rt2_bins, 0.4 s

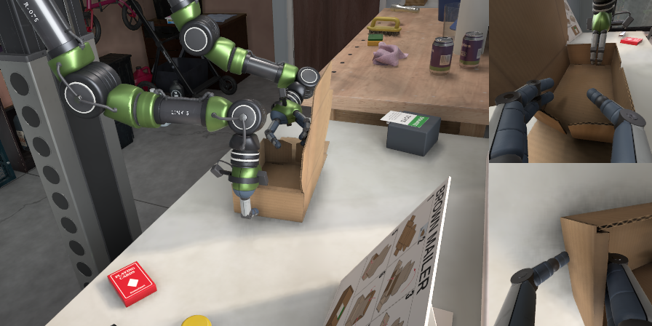R 531 -119 24, -1 32 -95, -4 95 32, 4, tips 0 -9 140, 12 11 145, -12 12 145. L 540 111 89, 38 -87 -32, -92 -33 -20, 50, tips 0 34 145, 12 -33 147, -12 -33 147. Base. Camera 881 -861 607, -39 78 -49, 91 40 -8

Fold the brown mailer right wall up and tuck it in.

0 128 128 128 128 128 128 255 128 127 129 128 127 127 128 127 128 133 112 140 142 99 111 172 128 123 128 128 133 128 128 133 128 128 128 128
